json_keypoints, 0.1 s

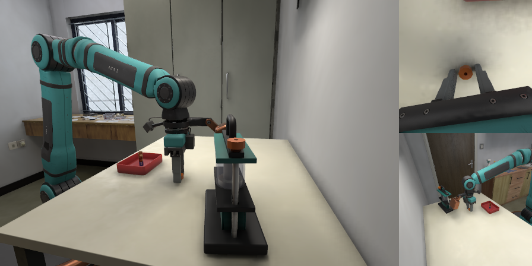R 708 -92 856, 0 -1 -100, -28 96 0, 37. Camera 961 -565 1090, -36 91 -22, 93 36 -2
{"arm": {"points": [708.6, -91.0, 975.6, 716.5, -119.0, 855.8, 700.3, -64.3, 855.5]}}

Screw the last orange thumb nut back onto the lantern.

{"arm": {"points": [708.7, -91.0, 975.6, 713.8, -109.9, 855.7, 703.0, -73.4, 855.5]}}
